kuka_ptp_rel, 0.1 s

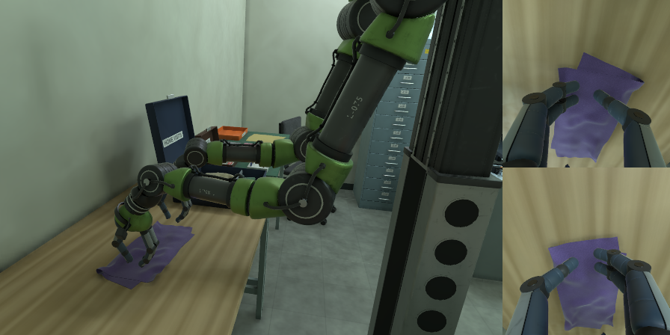R joints -14 13 78 -11 -50 -161, 611 -106 873, 4 2 -100, -100 1 -3, 22, tips 0 -20 145, 12 19 146, -12 19 146. L joints -10 12 79 -10 -52 -162, 607 140 873, 1 -2 -100, 100 6 1, 20, tips 0 19 146, 12 -18 146, -12 -18 146. Torso joints 745. Base. Camera 219 775 1356, 15 -94 -31, -98 -17 5

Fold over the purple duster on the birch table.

R: PTP_REL {A1 0.11, A2 -0.68, A3 0.42, A4 0.24, A5 -0.21, A6 -0.39}
R: GRIP(21.8)
L: PTP_REL {A1 0.01, A2 -0.83, A3 0.51, A4 0.03, A5 0.04, A6 0.01}
L: GRIP(20.7)
